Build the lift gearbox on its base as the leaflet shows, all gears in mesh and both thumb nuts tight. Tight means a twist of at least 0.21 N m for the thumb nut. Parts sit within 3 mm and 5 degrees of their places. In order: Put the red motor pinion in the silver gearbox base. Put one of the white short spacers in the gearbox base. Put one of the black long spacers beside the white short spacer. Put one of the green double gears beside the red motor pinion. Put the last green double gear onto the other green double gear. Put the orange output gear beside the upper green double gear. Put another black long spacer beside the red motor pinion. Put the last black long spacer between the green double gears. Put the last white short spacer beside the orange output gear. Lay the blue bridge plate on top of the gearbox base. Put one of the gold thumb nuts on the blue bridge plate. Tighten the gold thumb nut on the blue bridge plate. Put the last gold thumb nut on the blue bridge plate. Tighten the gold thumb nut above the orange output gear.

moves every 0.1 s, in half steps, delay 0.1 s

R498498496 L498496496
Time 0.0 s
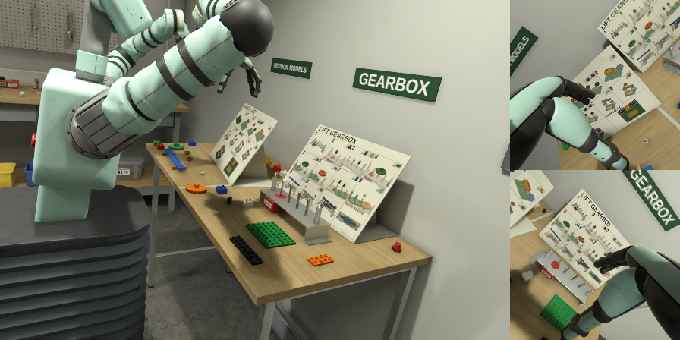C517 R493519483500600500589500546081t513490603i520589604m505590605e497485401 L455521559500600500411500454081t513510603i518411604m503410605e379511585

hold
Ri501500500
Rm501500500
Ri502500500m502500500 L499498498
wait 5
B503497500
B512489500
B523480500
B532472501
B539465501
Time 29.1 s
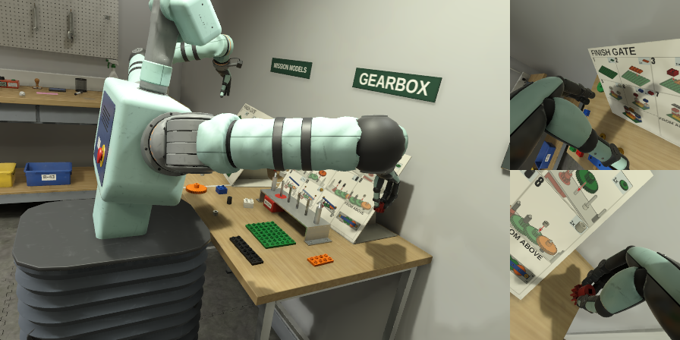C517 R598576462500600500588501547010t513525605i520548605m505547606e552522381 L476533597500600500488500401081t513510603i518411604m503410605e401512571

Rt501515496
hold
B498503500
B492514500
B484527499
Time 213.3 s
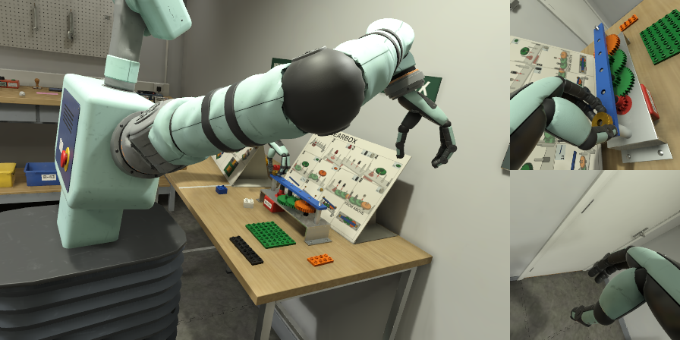C517 R581529399500600500590500457046t513510605i520568606m505569606e522503347 L532584528501600500420501560018t518478604i520448605m504447605e446566547

hold
L498498501500500500500
hold
Lt487476490i498509497
hold
Lt490477491i499508497
L501498502500502500500t495489497i500504499m501505498
L503496505501504502500t501500500i501500500m500501500
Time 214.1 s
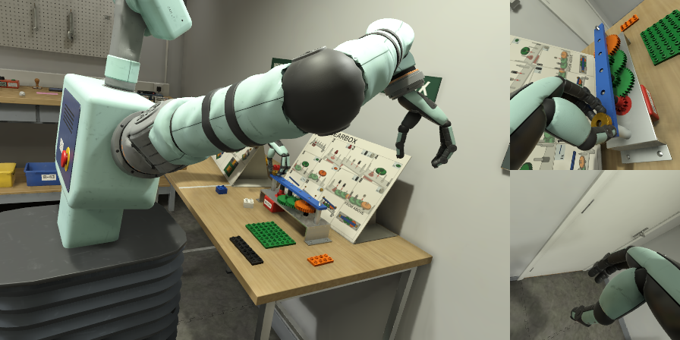C517 R581529399500600500590500457046t513510605i520568606m505569606e522503347 L532585528501600500420501560018t518478604i520448604m504447605e446566547

L503496505t500501500i500499500m500499500
Lt498502500i499499500m500498500
L497494504t497502500i499498500m500497500
L495492503t497502500i500497500m500496500
L494492501t495507500i500489500m500490500
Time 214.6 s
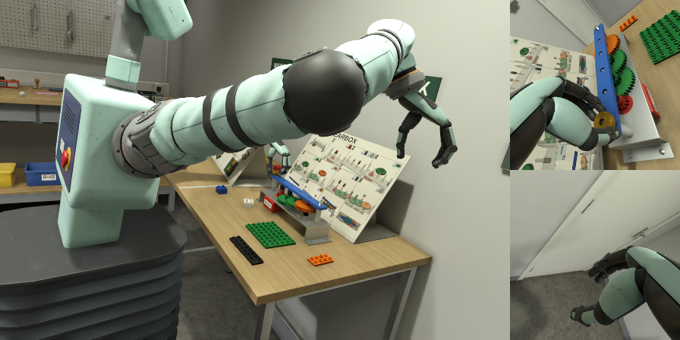C517 R581529399500600500590500457046t513510605i520568606m505569606e521503347 L532584528500600500421500561025t519482604i521445605m504445605e447565547

L496494500t494507500i500488500
Lt495504500i499491500m501493500
Li499497500
Lt498497500
L498498501500494500500t499497500
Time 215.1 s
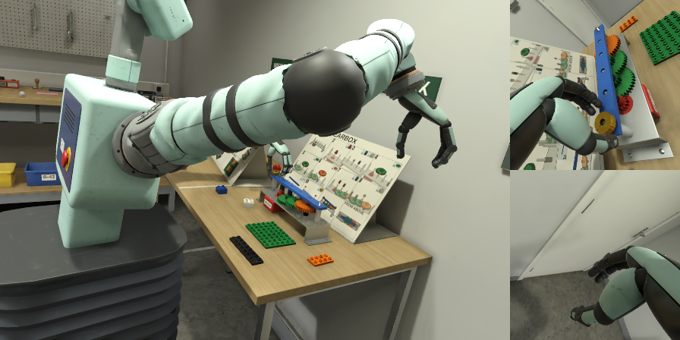C517 R581529399500600500590500457046t513510605i520568606m505569606e521503346 L532583528500600500421500561040t513487604i520434605m505435605e447565547

L498498501499488498500t500490499i500503500m500503500
L496498500499482498500t500498500i500502500m500502500
L496496500500474500500t500494500i500503500m500503500
L497496499500470500500t501486497i499507499m500506498
L497498499500468500500t502477493i499512498m500511497
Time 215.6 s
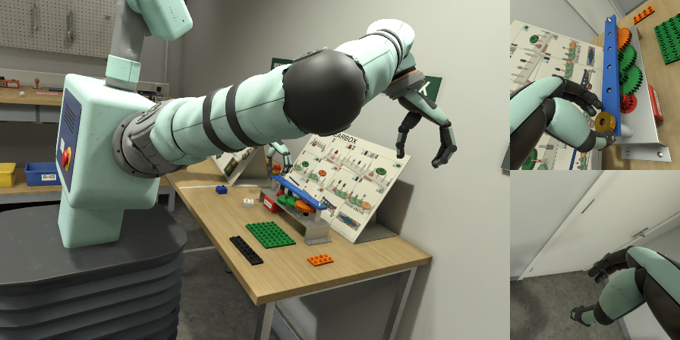C517 R581529399500600500590500457046t513510605i520568606m505569606e521503346 L532583528500600500412500547031t513481604i520437605m505438605e445565548

L497498499500466500500t500504501i500500501m500499501
L499498498500466500500i501496501
L501498497500466500500t502509501i501495501m500494502
L501498497499466498500
L497498499499466498500t500501500i500499500m500499500
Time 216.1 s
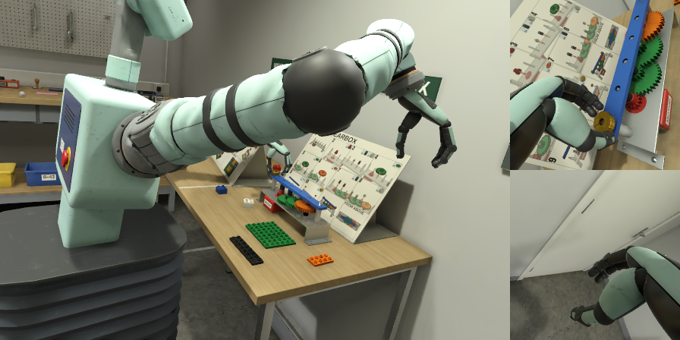C517 R581529399500600500590500457046t513510605i520568606m505569606e521503347 L532584528500600500401500516034t513484605i520438605m505438605e443566550

L496498500500466500500
L496498500500468500500
L497498499500472500500
L497498499500478500500t500499500
L497498499500484500500
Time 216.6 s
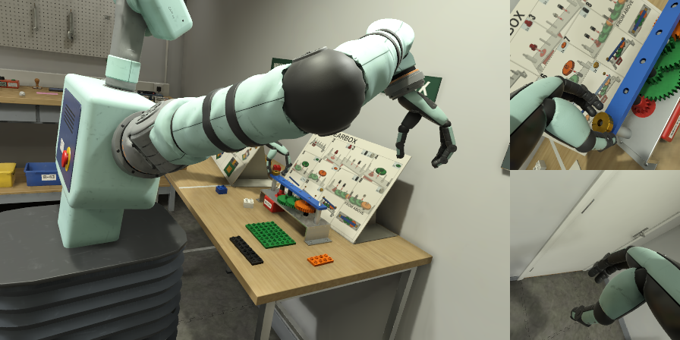C517 R581529399500600500590500457046t513510605i520568606m505569606e521503347 L532584528500600500401500486034t513484605i520438605m505438605e443565550

L498496501500490500500
L496496502
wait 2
Lt500499500i500501500m500501500
L497498499t500494500i500505500m500505500
L499500498500502500500
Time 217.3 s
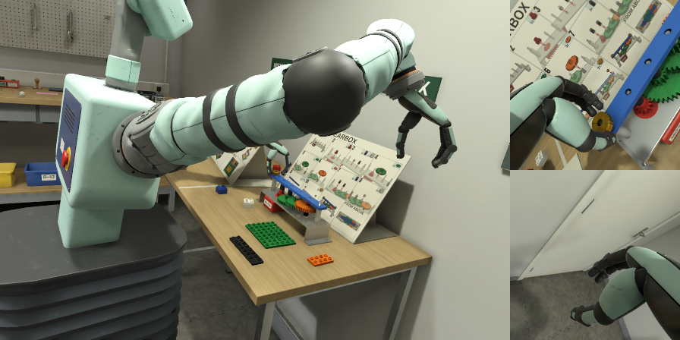C517 R581529399500600500590500457046t513510605i520568606m505569606e521503347 L532584528500600500402500480033t513483605i520438605m505438605e444565549

Lt500495500i500505500m500505500
Lt500500499i500505500m500505500
Li500505500m500505500
L498498501i500505500m500505500
Li500506500m500500499
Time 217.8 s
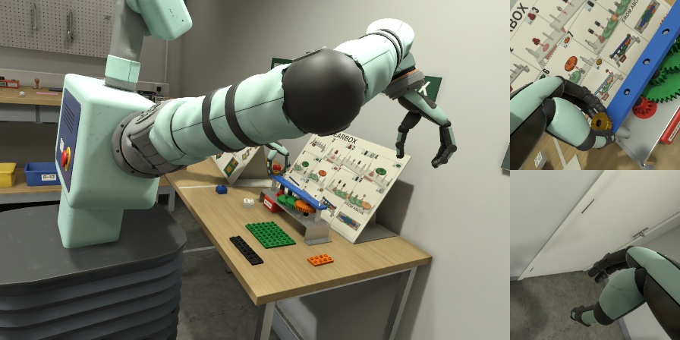C517 R581529399500600500590500457046t513510605i520568606m505569606e521503347 L532584528500600500402500480024t513482604i520445606m505444606e444565549

Li500501499m500501499
L496498502502514499500t501488498i499504498m500505498
L496498502502528499500t502479495i498508497m499510497
L496496502500532500500
L496496502500534500500t500479494i499510497m500510496e499506498
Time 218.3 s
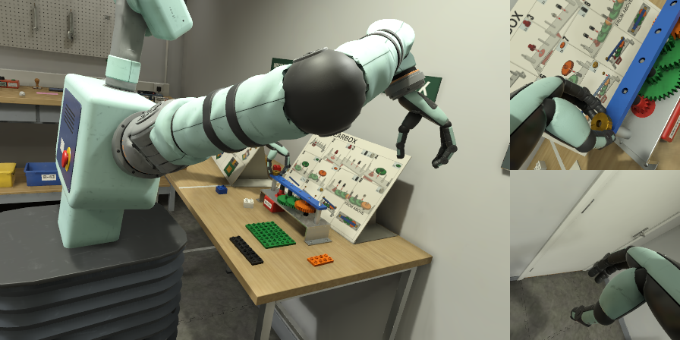C517 R581529399500600500590500457046t513510605i520568606m505569606e521503346 L532585528500600501400500491021t514481604i520448605m505447605e443565550

L497496504500534500500t499477493i499511496m500511495
L498496501500534500500t497475491i498513495m500512494
L498496501500534500500m500511495
L498496501498536501500t496475491
L498496501500536500500t495475491
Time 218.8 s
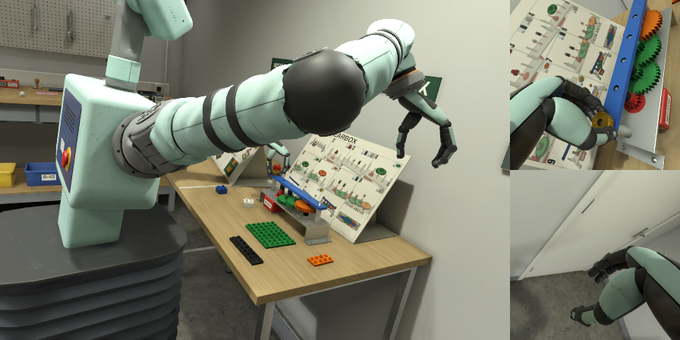C517 R581529399500600500590500457046t513510605i520568606m505569606e521503347 L532585528500600501403500523019t517480604i520448605m505448604e443566549

L497496499500534500500
L497496499500534500500t492475491m500509496
L498496501500536500500
L497496504500536500500t490475490
L500498504500532500500
